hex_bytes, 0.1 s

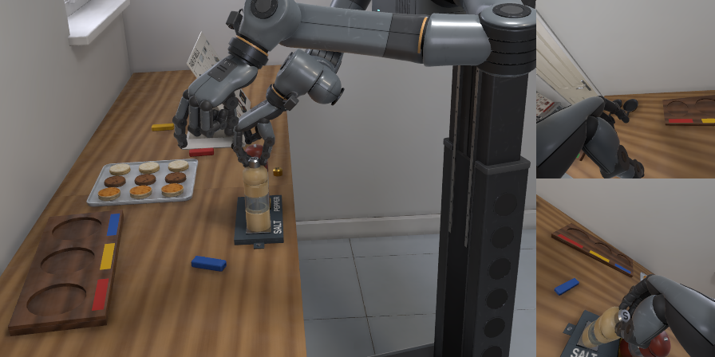R -61 576 1403, 0 100 0, -98 0 20, 17, tips 17 30 123, 25 65 125, 6 62 123, -14 43 56. L -119 388 1058, -12 98 17, 77 -1 63, 46, tips 17 -4 124, 27 -88 125, 6 -44 75, -13 -40 66. Base. Camera 1610, -2 41 91, 100 6 0

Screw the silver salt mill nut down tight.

7FD8018048018017E4F7C7EE79682180685381A800827807800800800800800800800800800864800800800800800800800800800800800800800800800
